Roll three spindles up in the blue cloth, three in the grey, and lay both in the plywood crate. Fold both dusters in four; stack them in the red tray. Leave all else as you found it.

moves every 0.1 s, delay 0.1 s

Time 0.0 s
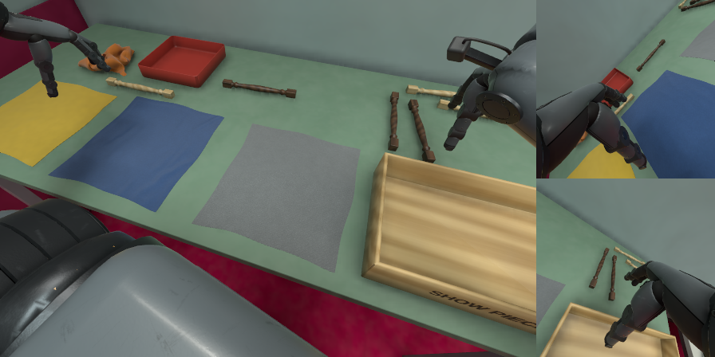C554 R584573334500600500553500585096t517487622i529606624m506607625r482607621e616561242 L398576372500600500447500415096t517513622i529394624m506393625r482393621e388575278 E532554

hold
E490498
E465493
E432486
E404479
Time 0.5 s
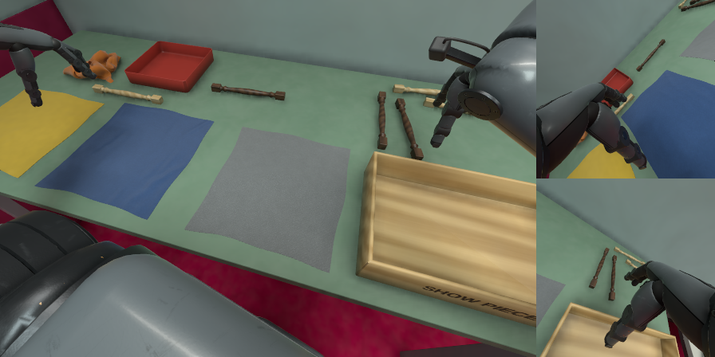C553 R576574340500600500546500589096t517487622i529606624m506607625r482607621e614562250 L387576363500600500454500411096t517513622i529394624m506393625r482393621e385575269 E527553

E389476
E394477
E417482
E451490
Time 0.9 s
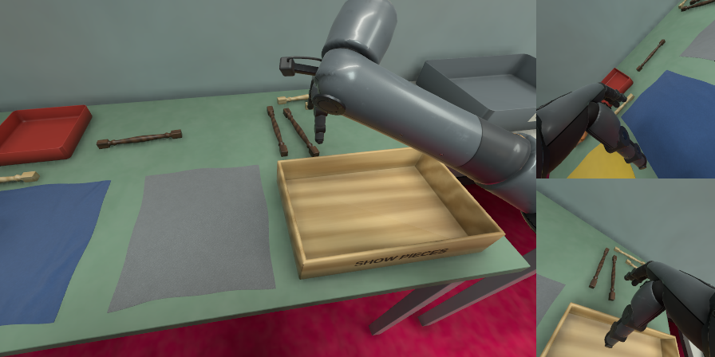C548 R520576361500600500503500600096t517487622i529606624m506607625r482607621e594564297 L340578299500600500497500400096t517513622i529394624m506393625r482393621e379577213 E501547

hold
hold
hold
hold
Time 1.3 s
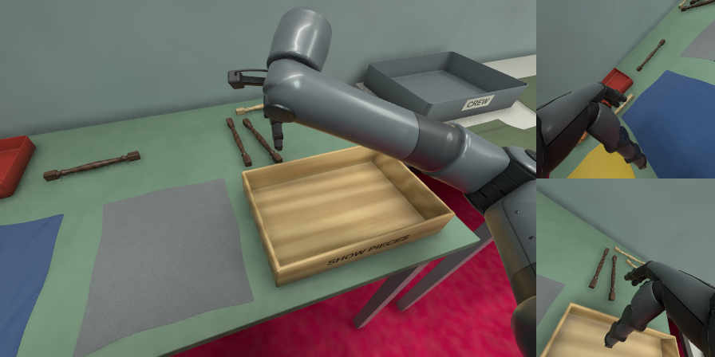C546 R504576362500600500491500600096t517487622i529606624m506607625r482607621e585564307 L333579279500600500509500400096t517513622i529394624m506393625r482393621e382578198 E494546

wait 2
E504504
E523523
E551551
E575576
E582582
